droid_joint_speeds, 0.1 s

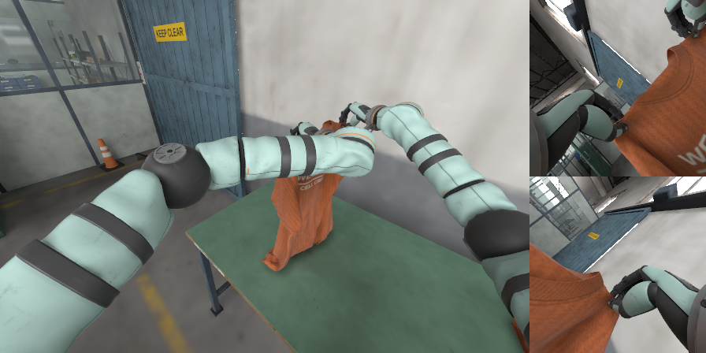R joints 75 38 -30 52 71 -40 8, 758 -203 564, 63 23 -74, 70 25 67, 0, tips 14 36 102, 18 48 104, 3 48 104. L joints 105 10 -79 64 71 -127 140, 600 -43 550, 59 31 -75, -66 -35 -67, 1, tips 12 -34 103, 17 -48 105, 3 -49 105. Torso joints 420. Base. Head 4 32. Camera 92 9 774, 84 6 -54, 7 -100 0

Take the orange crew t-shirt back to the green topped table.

[0.04, -0.05, -0.01, -0.11, 0.01, 0.02, -0.06, 1.00, 0.000, 0.000, 0.000, 0.000, 0.000, 0.000, 0.000, 0.000, 0.000, -0.01, 0.02, -0.01, -0.01, -0.03, 0.07, -0.04, 1.00, 0.000, 0.000, 0.000, 0.000, 0.000, 0.000, 0.000, 0.000, 0.000, 0.000, 0.000, 0.000, 0.00, 0.00, 0.00]
